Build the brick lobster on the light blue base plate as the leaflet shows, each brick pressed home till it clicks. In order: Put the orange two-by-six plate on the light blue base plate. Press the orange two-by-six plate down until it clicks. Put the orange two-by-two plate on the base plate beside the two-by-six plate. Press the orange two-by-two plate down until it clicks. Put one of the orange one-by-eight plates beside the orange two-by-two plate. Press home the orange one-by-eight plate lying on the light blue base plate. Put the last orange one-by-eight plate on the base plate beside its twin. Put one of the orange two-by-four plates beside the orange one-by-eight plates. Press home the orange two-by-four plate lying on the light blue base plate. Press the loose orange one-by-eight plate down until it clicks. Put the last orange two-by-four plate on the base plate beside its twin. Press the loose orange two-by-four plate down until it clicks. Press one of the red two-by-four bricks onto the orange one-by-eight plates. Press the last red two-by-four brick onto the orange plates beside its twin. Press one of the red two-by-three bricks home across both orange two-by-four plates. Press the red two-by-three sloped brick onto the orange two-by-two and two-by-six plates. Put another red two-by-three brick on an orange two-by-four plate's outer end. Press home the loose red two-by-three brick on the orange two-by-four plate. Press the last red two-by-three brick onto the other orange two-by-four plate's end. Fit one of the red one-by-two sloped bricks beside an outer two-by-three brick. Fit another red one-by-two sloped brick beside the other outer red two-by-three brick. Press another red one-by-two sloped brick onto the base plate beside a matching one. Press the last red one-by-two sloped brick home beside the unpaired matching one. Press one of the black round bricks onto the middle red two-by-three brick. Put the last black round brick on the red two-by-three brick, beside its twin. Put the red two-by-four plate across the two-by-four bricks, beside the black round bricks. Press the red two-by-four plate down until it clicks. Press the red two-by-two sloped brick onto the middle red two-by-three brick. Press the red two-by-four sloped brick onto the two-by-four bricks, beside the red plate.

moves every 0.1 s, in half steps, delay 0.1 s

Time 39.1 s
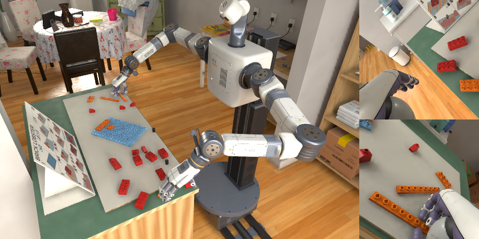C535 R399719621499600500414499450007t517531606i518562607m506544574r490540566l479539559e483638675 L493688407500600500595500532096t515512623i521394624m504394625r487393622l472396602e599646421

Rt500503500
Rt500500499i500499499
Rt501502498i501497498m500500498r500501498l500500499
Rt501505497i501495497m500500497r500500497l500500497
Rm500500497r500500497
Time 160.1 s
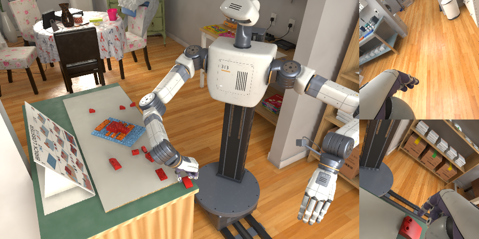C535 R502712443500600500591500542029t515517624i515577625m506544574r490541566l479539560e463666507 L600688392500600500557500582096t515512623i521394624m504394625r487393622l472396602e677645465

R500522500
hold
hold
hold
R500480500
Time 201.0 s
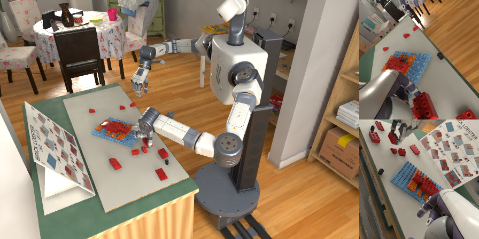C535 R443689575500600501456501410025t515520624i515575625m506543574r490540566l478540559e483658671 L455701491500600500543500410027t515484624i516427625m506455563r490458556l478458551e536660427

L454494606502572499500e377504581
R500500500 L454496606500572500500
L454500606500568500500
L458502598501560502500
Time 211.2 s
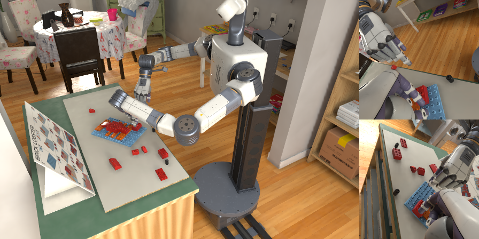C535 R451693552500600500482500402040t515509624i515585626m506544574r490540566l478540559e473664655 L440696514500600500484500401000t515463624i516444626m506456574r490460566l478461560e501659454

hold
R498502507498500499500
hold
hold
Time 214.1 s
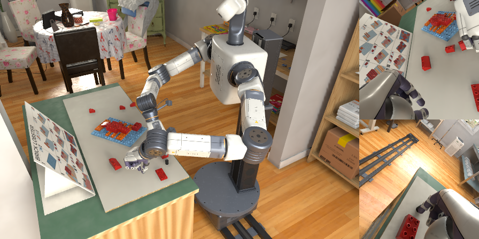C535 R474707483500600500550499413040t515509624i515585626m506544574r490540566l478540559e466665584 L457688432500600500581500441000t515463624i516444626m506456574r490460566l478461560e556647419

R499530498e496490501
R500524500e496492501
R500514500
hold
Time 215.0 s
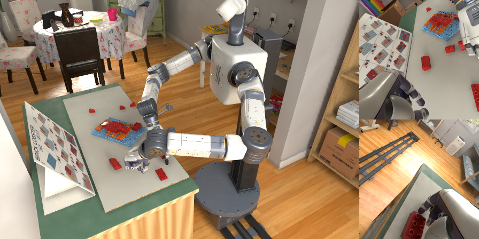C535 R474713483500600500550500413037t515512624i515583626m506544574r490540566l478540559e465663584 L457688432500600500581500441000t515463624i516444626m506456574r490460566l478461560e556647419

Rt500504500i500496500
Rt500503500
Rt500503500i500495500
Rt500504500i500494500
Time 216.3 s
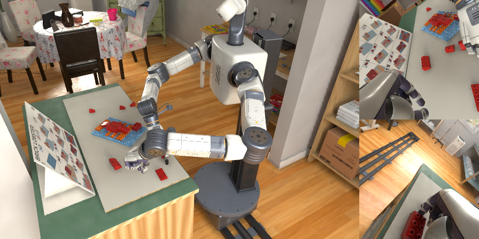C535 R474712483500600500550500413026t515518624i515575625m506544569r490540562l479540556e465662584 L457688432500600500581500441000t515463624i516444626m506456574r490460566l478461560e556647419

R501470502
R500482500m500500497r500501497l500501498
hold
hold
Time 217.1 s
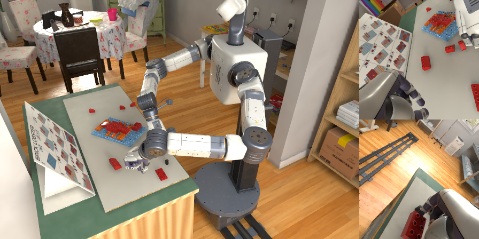C535 R474705483500600500549500413027t515518624i515575625m506545563r490542557l478542552e463657584 L457688432500600500581500441000t515463624i516444626m506456574r490460566l478461560e556647419

R434476530500540500500
R407480546500558500500
R388486555500568500500
R386492555500570500500e482472563
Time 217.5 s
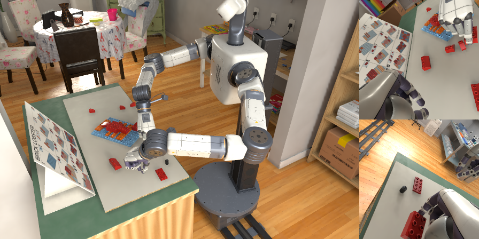C535 R458701491500600500517500401027t515518624i515575625m506545563r490542556l478541551e459653594 L457688432500600500581500441000t515463624i516444626m506456574r490460566l478461560e556647419

R388498553502568499500
R393500549500562500500
R408504543501550502500
R424508535501536502500
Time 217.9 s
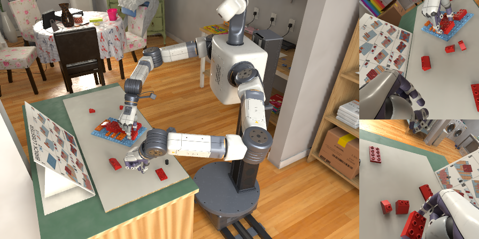C535 R435700502500600500470500405027t515518624i515575625m506545563r490542556l478541551e457649605 L458688432500600500581500441000t515463624i516444626m506456574r490460566l478461560e556647419

R452514521500520500500
R474518511
R491512505
hold
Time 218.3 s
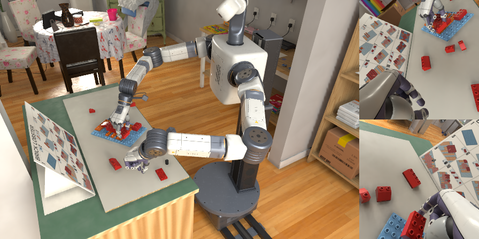C535 R426703507500600500458501409027t515518624i515575625m506545563r490542556l478541551e457650608 L457688432500600500581500441000t515463624i516444626m506456574r490460566l478461560e556647419

R500500500502500501500
hold
hold
hold
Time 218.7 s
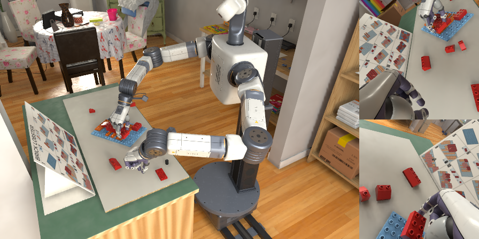C535 R426703507500600501458501409027t515518624i515575625m506545563r490542556l478541551e457650608 L457688432500600500581500441000t515463624i516444626m506456574r490460566l478461560e556647419

hold
R502500499
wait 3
R500504500498500499500
R499510502495500497500
R497516503
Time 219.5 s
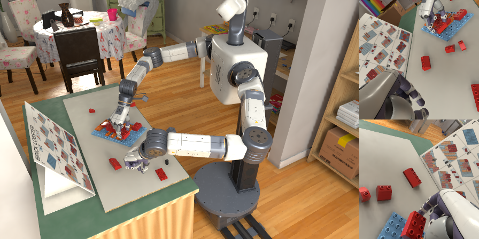C535 R426704507500600500458500409027t515518624i515575625m506545563r490542556l478541551e457650608 L457688432500600500581500441000t515463624i516444626m506456574r490460566l478461560e556647419

R498520501
R500524500
R500524500
R498516501
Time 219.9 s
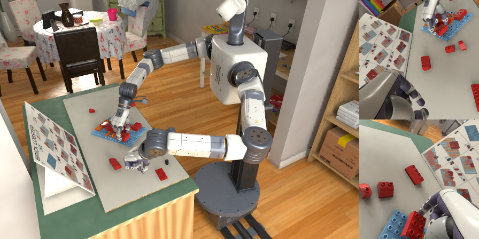C535 R426708507501600499458500409027t515518624i515575625m506545563r490542556l478541551e457653609 L457688432500600500581500441000t515463624i516444626m506456574r490460566l478461560e556647419

R498506501
R498504501
R500504500
R500506500
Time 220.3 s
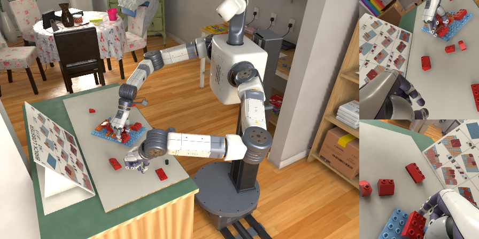C535 R425710507501600499458500409027t515518624i515575625m506545563r490542556l478541551e457654608 L457688432500600500581500441000t515463624i516444626m506456574r490460566l478461560e556647419

R500506500
hold
hold
hold
R500500500e498492501
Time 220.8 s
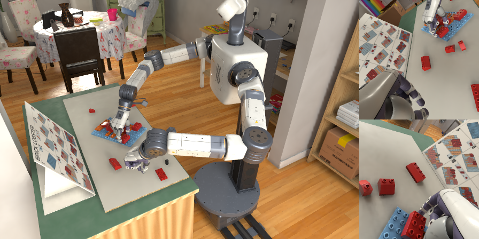C535 R426711507501600499458500409027t515518624i515575625m506545563r490542556l478541551e458655608 L458688432500600500581500441000t515463624i516444626m506456574r490460566l478461560e556647419

R500496500
R499498502
hold
R499502502
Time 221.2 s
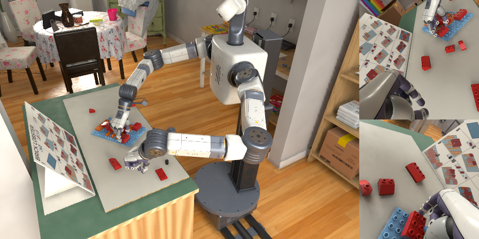C535 R425710507501600499458500409027t515518624i515575625m506545563r490542556l478541551e457653609 L457688432500600500581500441000t515463624i516444626m506456574r490460566l478461560e556647419

R500504500
R500504500
hold
hold
R500510500t502528493i504473493
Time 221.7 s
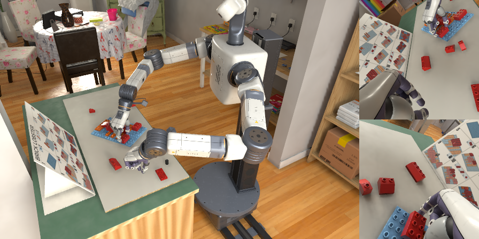C535 R425711507501600499458500409027t515518624i515575625m506545563r490542556l478541551e457654609 L457688432500600500581500441000t515463624i516444626m506456574r490460566l478461560e556647419

R500518500t502533490i504469490r500501500
R500524500i504469490
R500532500t503533490
R500538500
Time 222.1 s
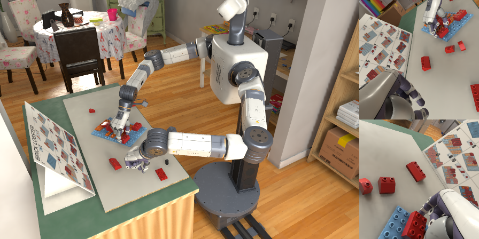C535 R425712507500600499458499409026t514518624i514574625m506545563r490543556l478541551e458654608 L458688432500600500581500441000t515463624i516444626m506456574r490460566l478461560e556647419

R498542501
R498544501503500497500
R498544501505500497500
hold
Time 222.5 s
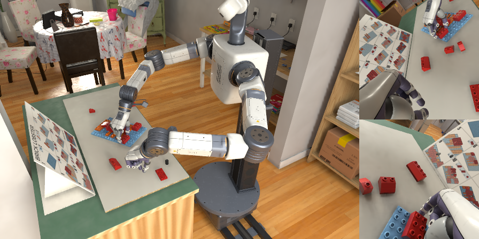C535 R425712507501600500458500409027t513518623i514574625m506545563r490543556l478541551e458655607 L458688433500600499581500441000t515463624i516444626m506456574r490460566l478461560e556647419

R499542502
hold
hold
R499522502t502517497i503484497 L490508515502502499500t500511500i499488500
R499504502t499500500i500499500 L486512539502506499500t500512500
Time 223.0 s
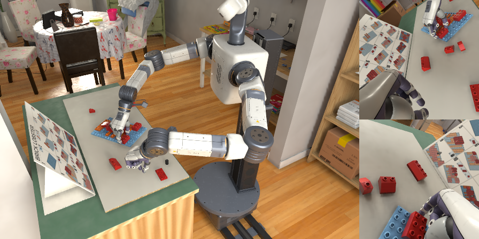C535 R425712507501600501458502409027t513518623i514574625m506545563r490543556l478541551e458655606 L458688433500600500581500441000t515464624i516443626m506456574r490460566l478461560e556647419

R498500501t500497500i500502500 L478514572499510498500i499490500
R499496502t500496500i500504500 L477508599499512498500
R501478502t500495500i500507500m500499503r500499502l500499501 L476504618500514500500
R502458508t501496500i501506500m500500506r500500504l501498505 L474506621501514502500
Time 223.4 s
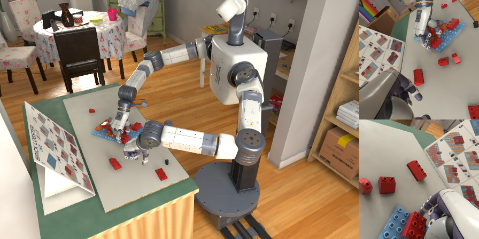C535 R425711507502600501458502409033t514514624i514577625m506545563r490543556l478541551e458654607 L454690450501600500576500435016t515475624i515431626m506456574r490460566l478461560e551650420

R508446537m500500506r500499504l501499504e492466546 L471508624500514500500e441514518
R514444577t501500501i501501501m500500506r500497504 L471506624500514500500
R522456606m500499505r500498504l500499504 L472502626500514500500
R528470619m500499504r500499505 L474504625500514500500
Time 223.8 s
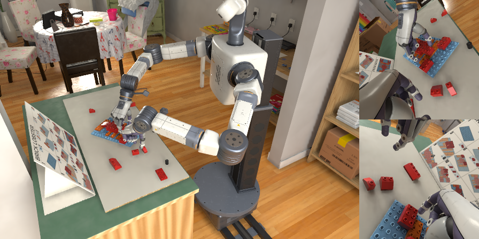C535 R428700518501600501458501409038t514510624i515582625m506544571r490540561l478540555e456648617 L448692476500600500569500428016t515475624i515431626m506456574r490460566l478461560e539653424

R529478623500500500500l500500504e525486624 L475506623500514500500
R527484625500502500500m500500501l501500502e536484625 L473508621501514502500
R527488625e545482620 L473508621501514502500
R530488627 L473506623500514500500e423512560
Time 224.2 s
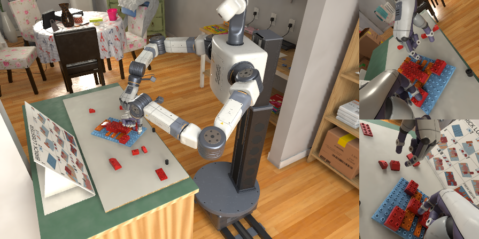C535 R434696544500600500457500410037t515511625i515582626m506543574r490540566l479539560e462645643 L443693503500600500561500421016t515475624i515431626m506456574r490460566l478461560e523657434

R530490627 L473508623500514500500e425506566
R530490627 L473506623500514500500e427506574
R530494627500500500500 L473508623502512499500e430506579
R527492625 L473510623501512502500
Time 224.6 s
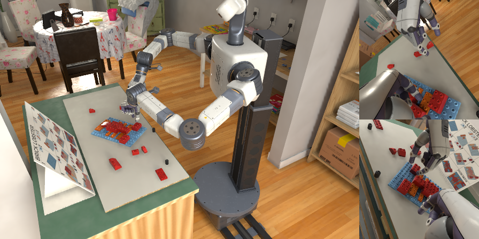C535 R440693570500600500457500410037t515511625i515582626m506543574r490540566l479539560e476642667 L437694529501600500552499415016t515475624i515431626m506456574r490460566l478461560e506659448

R527492625499502498500 L474510621501512502500
R527492625 L475510623500514500500
R529494623 L473512623500512500500
R527492615500500500500 L473514623501512502500
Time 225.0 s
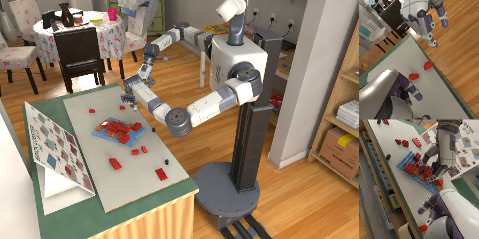C535 R447692597500600500456500410037t515511625i515582626m506543574r490540566l479539560e498639686 L432696555501600500544499410016t515475624i515431626m506456574r490460566l478461560e493660468

R522492598 L476518618501510502500e466490606
R518492576 L478520610501510502500e471472599
R512492553 L479522591e477466585
R505490536 L482524571501504502500e484466571
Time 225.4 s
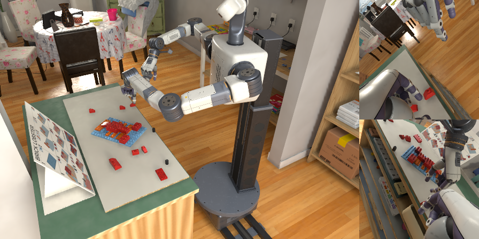C535 R452690616500600499456499410037t515511625i515582626m506543574r490540566l479539560e518634694 L427700580501600499537499407016t515475624i515431626m506456574r490460566l478461560e486657491

R502494516 L487524545e492476546
L492522525e497492528
L496514509
hold
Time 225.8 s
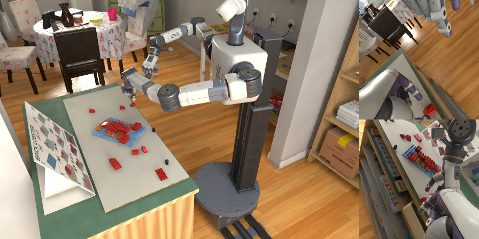C535 R452689620500600500456500410037t515511625i515582626m506543574r490540566l479539560e522633695 L425705589500600499536499407016t515475624i515431626m506456574r490460566l478461560e484653503

R500500500 L500500500
hold
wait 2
L498516499
L496530499502498499500
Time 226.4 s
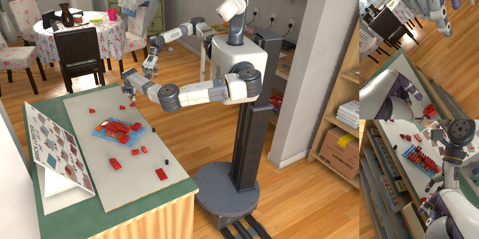C535 R452689620500600500456500410037t515511625i515582626m506543574r490540566l479539560e522633695 L425705589500600500536500407016t515475624i515431626m506456574r490460566l478461560e484653504

L496532501
L498526501500500500500
L500516500
hold
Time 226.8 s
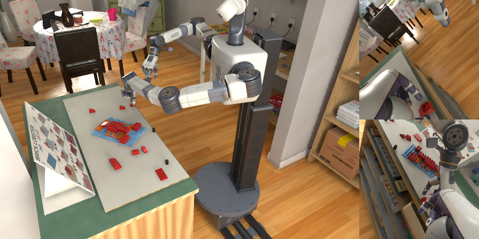C535 R452689620500600500456500410037t515511625i515582626m506543574r490540566l479539560e522633695 L424711589500600500537500407016t515475624i515431626m506456574r490460566l478461560e485656505

hold
Lt500494500i500506500
hold
Lt500495500i500506500
Lt500496500i501506500
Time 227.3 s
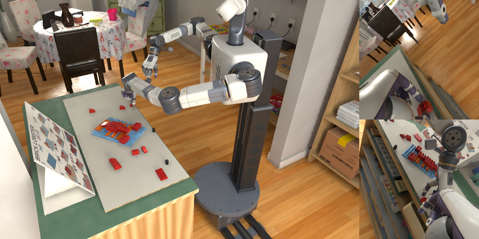C535 R452689620500600500456500410037t515511625i515582626m506543574r490540566l479539560e522633695 L424712589500600500536500407010t515471624i515436626m506456574r490460566l478461560e485657505

Lt500496500i501506500
Lt500496500i501506500
Lt500497499i500505498l500500499
Lt501490497i502512496m500500498r500499498l500500498
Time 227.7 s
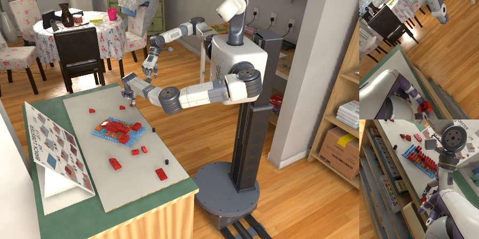C535 R452689620500600500456500410037t515511625i515582626m506543574r490540566l479539560e522633695 L424712589500600500536500407004t515468625i516440627m506456574r490460566l478461560e485657505

Lt502483494i503517493m500500497r500500497l501500497
Lt502481493i503518493m500500497r500500497
L500498500t502480493i503519492m500500497r500500497l501499497
L500484500m500500497r500500497
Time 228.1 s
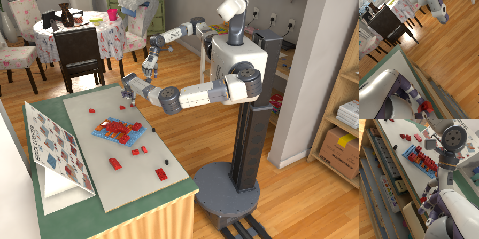C535 R452689619500600500456500410037t515511625i515582626m506543574r490540566l479539560e522633695 L424712589500600500536500407003t516467624i516442626m506456572r490460564l479460557e485657505

L500468500t501481494m500500497r500500497l500500498
L500464500m500500497r500500497l500500498
L500470500
L500482500t504481493m500500497r500499497l500499498
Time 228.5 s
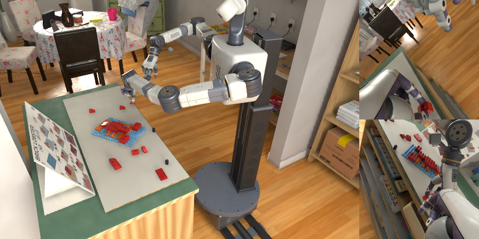C535 R452689620500600500456500410037t515511625i515582626m506543574r490540566l479539560e522633695 L424707589500600500537500407002t514467624i518442626m506456568r491460560l479460554e484654504

hold
Lt505481493m500500497r499499498l500499498
hold
R498502499t500505500i500495500 L499498498500498500500
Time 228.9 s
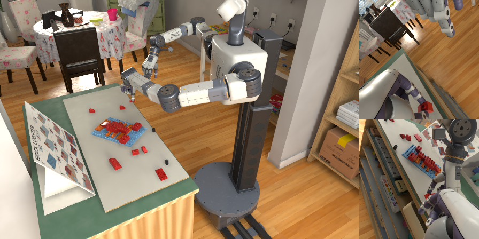C535 R452689620500600500456500410037t515511625i515582626m506543574r490540566l479539560e522633695 L424705589500600500537500407002t514466624i518442626m506456565r490459557l479459552e484653504

R489510490500496500500t500511500i500489500 L500488485500486500500m500499499r500498499
R476518480500490500500t500511500i500488500 L502478468500470500500e497472449
R453522457500478500500t500509500i500494500 L503478443500450500500
R433522437500470500500t500503500i500496500 L506482424500432500500t505481493
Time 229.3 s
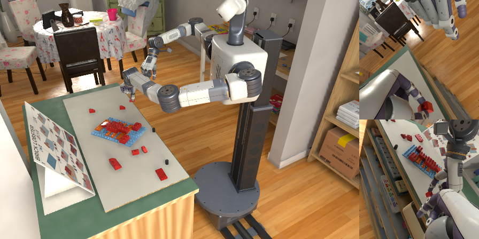C535 R450691618500600500459500409023t515520625i515572626m506543574r490540566l479539560e518634694 L425702586500600500546500411003t515466624i518442626m506455563r490458556l478458551e483651499

R420522424500464500500t500501499i500496499 L508486413501424498500
R415522423501464502500t501507498i501490498m500500498r500500499l500500498e379526429 L506490415501422498500
R415522421501464502500t500501500i499500500m500500501r500500501l500501500e387522420 L507492417500422500500
R415520423501464502500i499503501m500500501r500500501l500500501e395520410 L509494417500422500500
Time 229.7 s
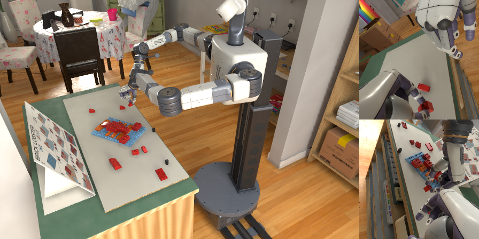C535 R434696603501600500483500401015t515525624i516566625m506543573r490540566l479539559e494640683 L426699569500600500585500447003t516466624i518442626m506455563r490457556l478458551e485644482

R420522426500468500500l500500501 L508494413499422498500
R428526432500472500500 L505496412499422498500
R439530444501478502500 L507498411499420498500
R454528459501486502500 L508500413499422498500t505481493
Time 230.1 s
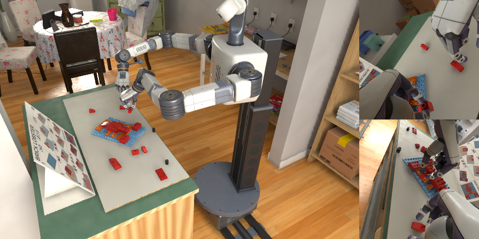C535 R416701587501600500508500400016t515524625i515568626m506543574r490540566l479539560e473645663 L427698550500600501600500501003t516467624i518442626m506455563r490457556l478458551e487643474

R471526477 L510502413498422499500e504500491
R484524488 L509504409498422499500e504500491
R495516495501500502500 L508504407499422496500e506510490
R499506498 L509506404499422496500e507512488
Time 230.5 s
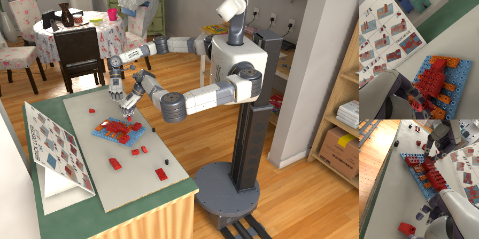C535 R409706581501600500514500401017t515524625i515569626m506543574r490540566l479539560e467649652 L428698531499600501583501555003t519467624i518442626m506455563r490457556l478458551e488644470

L511510404499424496500t501481494e507510488
L509512404499430498500e506490484
L508516413499444498500e508472477
L505516432499462498500e506468482
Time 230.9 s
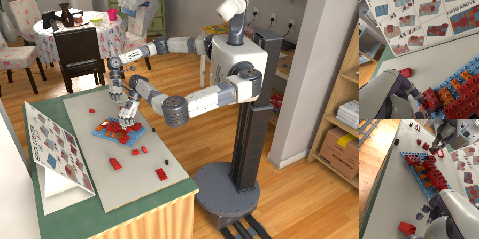C535 R409707581500600500514500401017t515524625i515569626m506543574r490540566l479539560e467649652 L430699511499600501542500591003t519467624i518442626m506455563r490457556l478458551e490645467

L505520457499480498500e503478489
L503522479e501492496
L500514492e501498498
Le500500500
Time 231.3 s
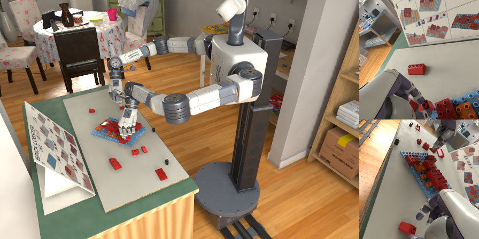C535 R409707581500600500514500401017t515524625i515569626m506543574r490540566l479539560e467649652 L431704500500600500526500597003t519467625i518442626m506455563r490457556l478458551e491640463

L500502500
hold
L500500500500504500500
L502500499497522497500
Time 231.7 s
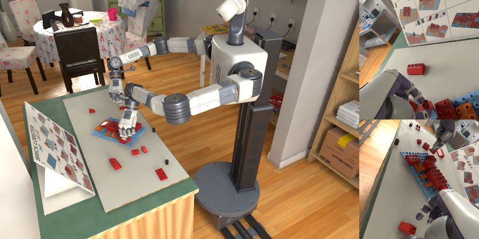C535 R409707581500600500514500401017t515524625i515569626m506543574r490540566l479539560e467649652 L431704500500600500526500597003t519467625i518442626m506455563r490457556l478458551e491640463

L504500499497538495500
L504510501497530497500
L502520501
L500524500e499504502
